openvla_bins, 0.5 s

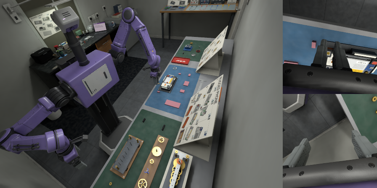R -314 329 671, 14 69 71, 61 50 -61, 94. L 125 -99 1102, 16 70 69, 47 -67 57, 18. Base. Camera 801, -14 -69 -71

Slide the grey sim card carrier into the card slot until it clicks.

128 128 128 128 128 128 255 135 135 148 128 128 128 21 128 128 128
